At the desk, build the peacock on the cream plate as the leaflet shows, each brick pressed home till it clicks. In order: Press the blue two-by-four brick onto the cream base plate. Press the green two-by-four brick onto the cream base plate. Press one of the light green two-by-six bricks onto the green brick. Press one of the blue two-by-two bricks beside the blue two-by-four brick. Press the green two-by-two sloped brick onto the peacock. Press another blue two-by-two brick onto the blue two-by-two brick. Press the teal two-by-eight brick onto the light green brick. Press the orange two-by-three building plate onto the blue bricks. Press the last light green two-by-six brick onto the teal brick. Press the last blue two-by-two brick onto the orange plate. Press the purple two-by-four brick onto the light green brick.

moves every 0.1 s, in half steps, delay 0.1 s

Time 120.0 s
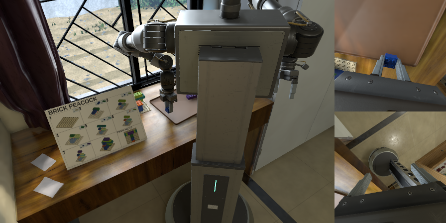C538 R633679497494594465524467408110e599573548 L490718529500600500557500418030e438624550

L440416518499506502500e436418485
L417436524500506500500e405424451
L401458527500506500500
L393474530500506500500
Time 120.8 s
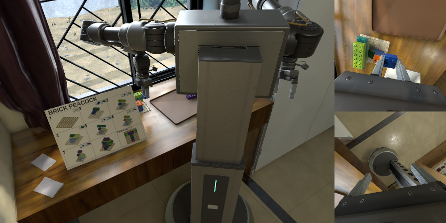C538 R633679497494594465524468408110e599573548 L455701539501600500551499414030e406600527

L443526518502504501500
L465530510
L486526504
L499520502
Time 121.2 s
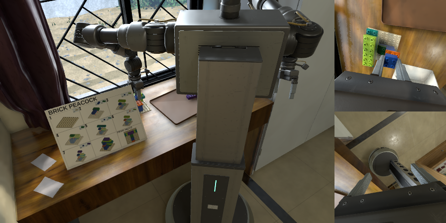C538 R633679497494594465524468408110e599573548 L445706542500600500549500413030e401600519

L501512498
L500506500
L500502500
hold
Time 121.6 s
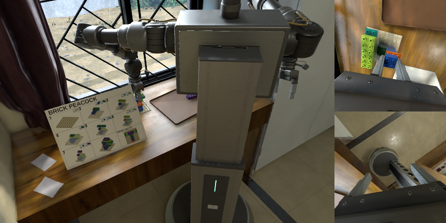C538 R633679497494594465524468408110e599573548 L445708542500600500549500413030e402601519

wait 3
L500500500
hold
hold
L500504500e505498507
L500506500499500502500
L500508500
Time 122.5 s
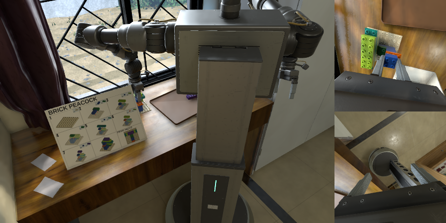C538 R633679497494594465524468408110e599573548 L445709542500600500549500413030e402601520

L500508500
L500508500
L500508500
L500508500
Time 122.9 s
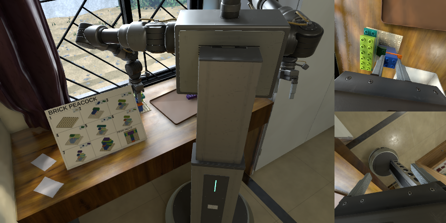C538 R633679497494594465524468408110e599573548 L445710542499600500549500413030e403601521

L500510500
L500516500
L500518500
hold
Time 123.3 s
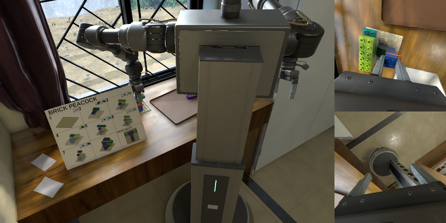C538 R633679497494594465524468408110e599573548 L445711542499600500549500413030e403602522

hold
hold
L500508500
L500502500
L500500500
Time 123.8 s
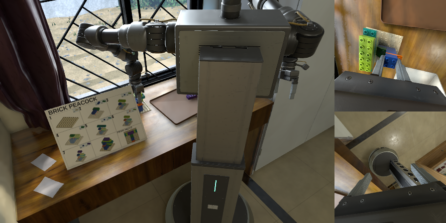C538 R633679497494594465524468408110e599574548 L445711542499600500549500413030e403602521

L500500500500500500517
hold
hold
hold
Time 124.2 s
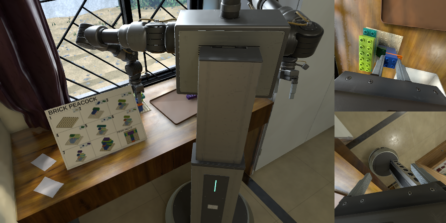C538 R633679497494594465524468408110e599573548 L445711542500600500549500413037e403602521

hold
hold
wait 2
L506480502
L515464504
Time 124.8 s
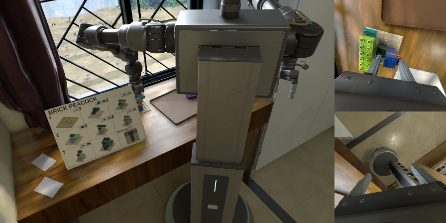C538 R633679497494594465524468408110e599573548 L445711542499600500549500413047e403602521

L541456514
L567462523500502500500
L592474533
L607490538500504500500e579510598
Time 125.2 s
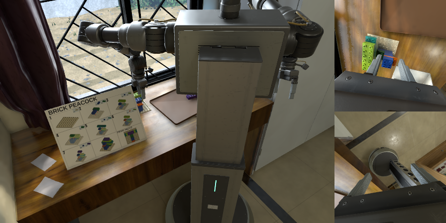C538 R633679497494594465524468408110e599573548 L452704545500600500548500412047e405600526

L614502542e592510604
L613506540500504500500
L610510538
L612514537500504500500
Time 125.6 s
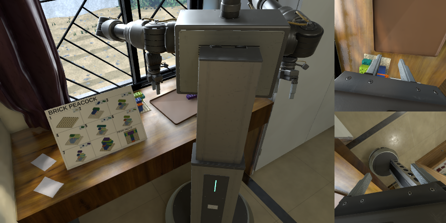C538 R633679497494594465524467408110e599573548 L475703553500600500546500411047e423603546

L608518536
L611520539500502500500
L608522539500502500500
L608522539501504498500
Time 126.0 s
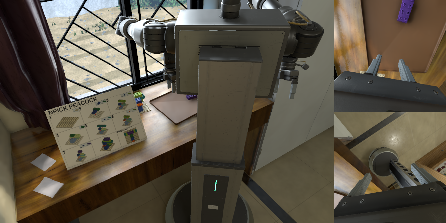C538 R633679497494594465524468408110e599573548 L497707561499600500545500411047e445608559

L602524537501504498500
L593526532e598518520
L576530528500502500500
L556532521
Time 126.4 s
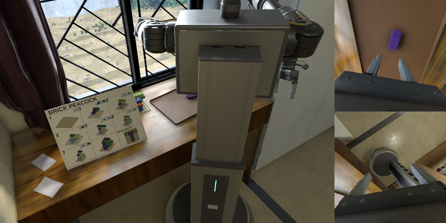C538 R633679497494594465524468408110e599573548 L519712569500600500543500410047e466612565

L532532512501502498500
L516526506
L504516501
hold
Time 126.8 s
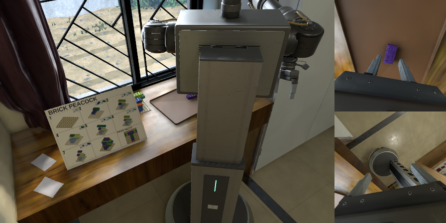C538 R633679497494594465524468408110e599573548 L527718572500600500542500409047e475616566

hold
hold
L500516500
L498534499
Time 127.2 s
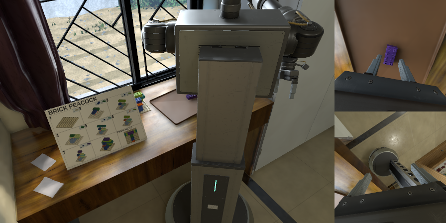C538 R633679497494594465524468408110e599573548 L527719572500600500542500409047e476617565

L497540497
L500532500
L500524500
L500516500
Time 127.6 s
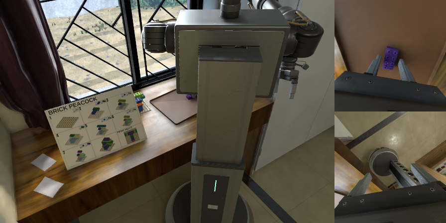C538 R633679497494594465524468408110e599573548 L527726571500600500541500409047e477622564

hold
hold
L500500500
L500500500500500500460
L500500500500500500460
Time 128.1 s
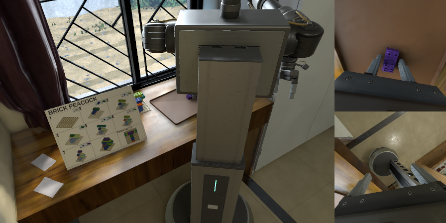C538 R633679497494594465524468408110e599573548 L527728571500600500542500409047e477623563

L500500500500500500460
L500500500500500500460
hold
hold
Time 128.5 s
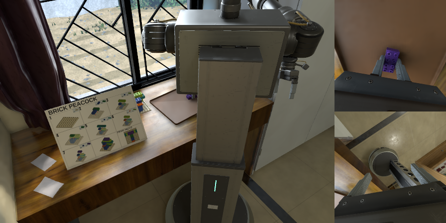C538 R633679497494594465524468408110e599573548 L527728572500600500541500409030e477623563

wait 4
L498480499
L493460499
L479438498
L460428492
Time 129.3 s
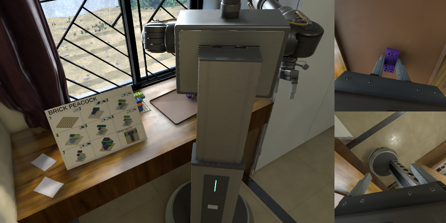C538 R633679497494594465524467408110e599573548 L526724571500600500541500409030e476620564

L434430489500498500500
L412442483
L396454483497496500500
L392464482
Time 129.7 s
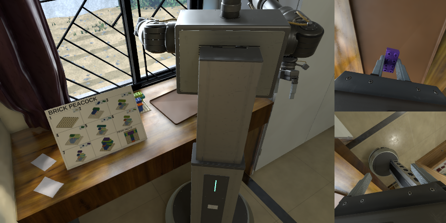C538 R633679497494594465524467408110e599573548 L514710569500600501542501409030e461611564

L389470479499498502500e396466465
L389472479499498502500e397464458
L391474481500496500500e398468448
L391474481
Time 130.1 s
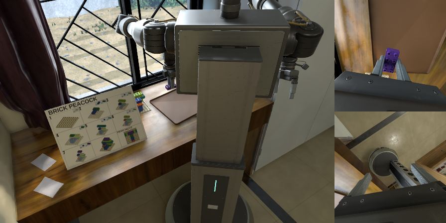C538 R633679497494594465524467408110e599573548 L491703565500600500544500410030e439604557

L388478481
L388482481499498502500
L386488480499496502500
L388492481
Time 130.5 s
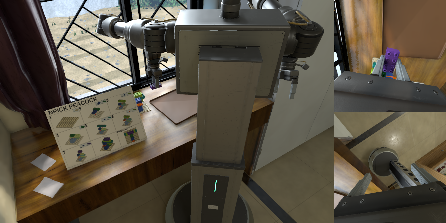C538 R633679497494594465524467408110e599573548 L468699562500600500546500411030e419599543

L392498482500498500500
L399506483500498500500
L418516486500496500500
L438522490
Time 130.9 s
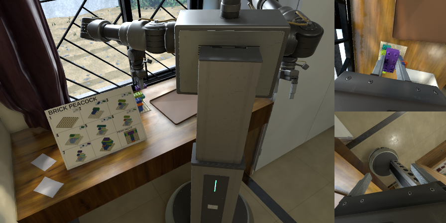C538 R633679497494594465524468408110e599573548 L446698558500600500547500412030e405597526

L463524495e492500485
L481524497
L494518500
L500512500
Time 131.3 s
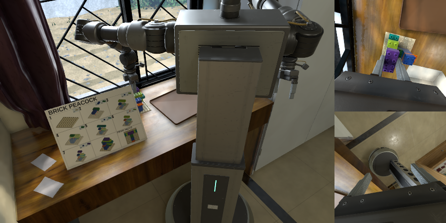C538 R633679497494594465524468408110e599573548 L437703556500600500548500412030e402597522

L501506498
L501504498
hold
hold
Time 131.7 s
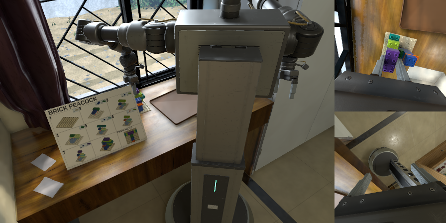C538 R633679497494594465524468408110e599573548 L437705556500600500548500412030e403598522

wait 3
L500502500
L500504500
L500506500
L502508501
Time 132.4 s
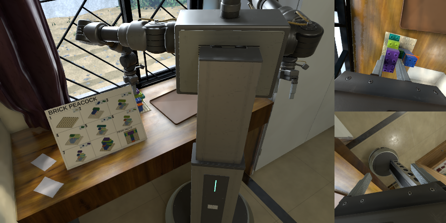C538 R633679497494594465524468408110e599573548 L437706556500600500548500413030e403598522

L500508500
L500508500
L500512500
L501518498
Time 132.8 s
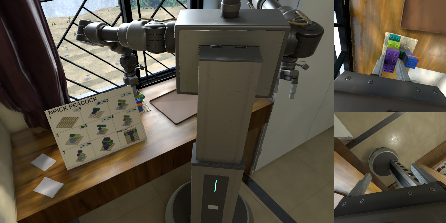C538 R633679497494594465524468408110e599573548 L437707556500600500548500413030e403599523

L501524498502500501500
L500530500
L500532500
hold
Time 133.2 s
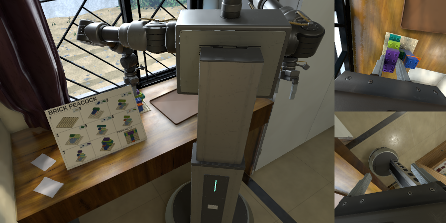C538 R634679497494594466524468408110e599574548 L437707556499600501549501413030e403599523

hold
L498534499
L498538499
hold
L500530500
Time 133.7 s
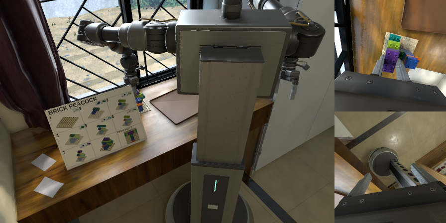C538 R634679497494594466524468408110e599574548 L437708556499600501549501413030e404599523

hold
hold
L498514499
L498502499
L500496500
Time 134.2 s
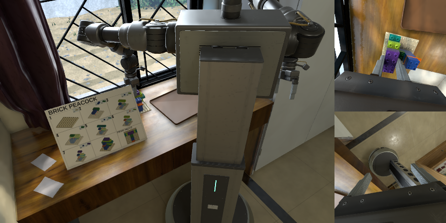C538 R633679497494594465524468408110e599574548 L437708556499600501548501413030e404600523

L500492500
hold
hold
L501498498
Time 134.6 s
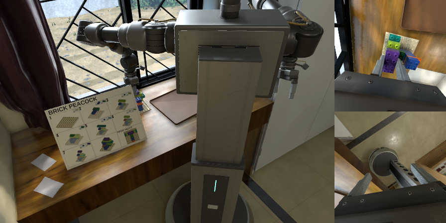C538 R633679497494594465524468408110e599573548 L437708556500600500548501413030e403599523

hold
hold
L488500495
L477498491
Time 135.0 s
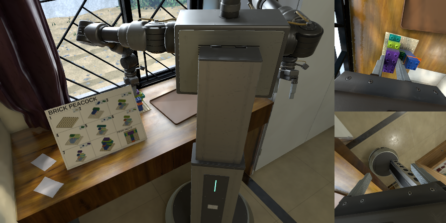C538 R633679497494594465524467408110e599573548 L437708556500600500548501412030e403599523

L459498484
L446500480
L427500475
L415498470
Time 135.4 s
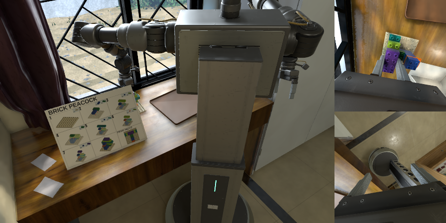C538 R633679497494594465524468408110e599573548 L428708553500600500548501413030e400598517

L409498468
L409500468
L409500468
L411500469
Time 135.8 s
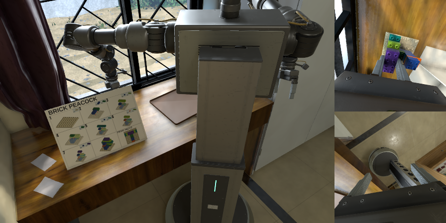C538 R633679497494594465524468408110e599573548 L409708546500600500548500412030e395596505

L411500469499500502500
L415498470
L427498475
L443498481
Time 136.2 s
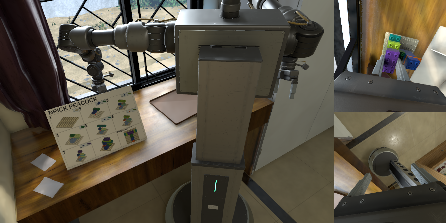C538 R633679497494594465524468408110e599573548 L391708540500600500548500412030e393594497

L462498486
L477500491
L490504497
L497506497
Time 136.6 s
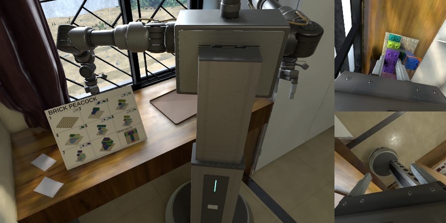C538 R633679497494594465524468408110e599573548 L384708538499600500548500412030e392594495

hold
L501504498498500499517
hold
hold
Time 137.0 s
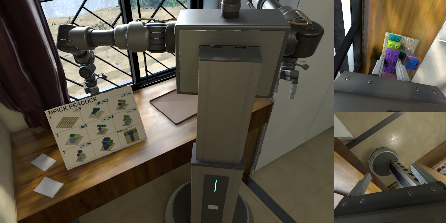C538 R633679497494594465524468408110e599573548 L384708538500600500548501412030e392594495

hold
hold
hold
hold
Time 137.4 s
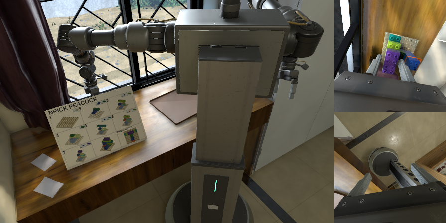C538 R633679497494594465524467408110e599573548 L384709538500600500548500412047e392594496

L500498500
L500496500
L500482500
L500464500
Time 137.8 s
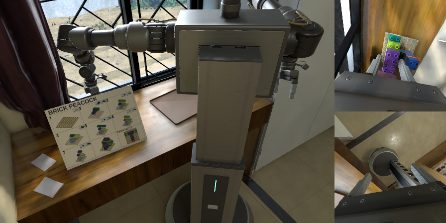C538 R633679497494594465524467408110e599573548 L384708538500600500548500412047e392594496

L503438500
L508422499
L528414500e493490455
L553420506500500500540e497496466
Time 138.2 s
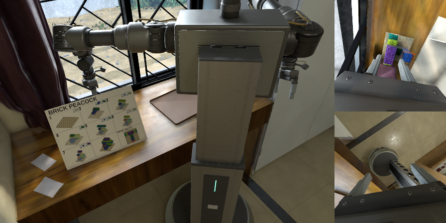C538 R633679497494594465524467408110e599573548 L385695538500600500548500412047e391591489

L578442511500500500540e499502486
L596462513500500500540
L606478514499500502540
L606482514498500499534
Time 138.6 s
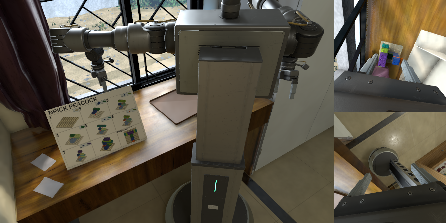C538 R633679497494594465524468408110e599573548 L401684540499600501548501413073e390591485

L596486513498500499500
L582488509
L564492507
L547492506
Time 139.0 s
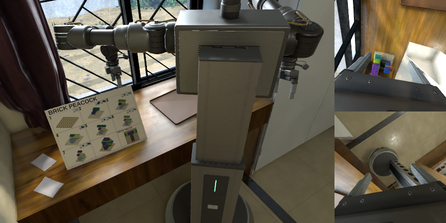C538 R633679497494594465524467408110e599573548 L420681542499600500549500413099e392591493

L527496505
hold
hold
hold
